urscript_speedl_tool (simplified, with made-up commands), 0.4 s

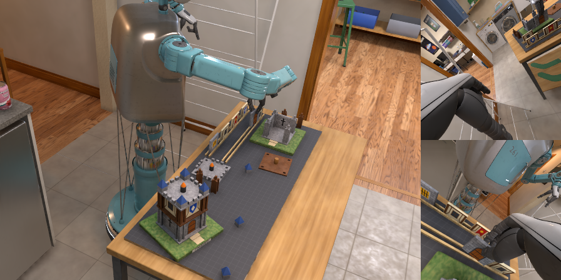R 266 932 1582, 0 100 -1, -81 0 59, 3, tips 15 38 125, 24 56 126, 6 56 125. L -53 825 2112, 0 100 0, -100 0 7, 64, tips 15 8 124, 15 -100 126, 6 -43 74. Base. Camera 1059, 4 57 82, 100 -7 0

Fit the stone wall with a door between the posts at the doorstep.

right: speedl(in_tool([-0.002, -0.097, -0.139, 0.00, 0.00, 1.15]), a=5)
right: rq_move(254)
right: set_thumb([0.000, 0.000, 0.000])
right: set_index([0.000, 0.000, 0.000])
right: set_middle([0.000, 0.000, 0.000])
left: speedl(in_tool([0.000, 0.000, 0.000, 0.00, 0.00, 0.00]), a=5)
left: rq_move(85)
left: set_thumb([0.000, 0.000, 0.000])
left: set_index([0.000, 0.000, 0.000])
left: set_middle([0.000, 0.000, 0.000])
set_base([0.000, 0.000, 0.000])
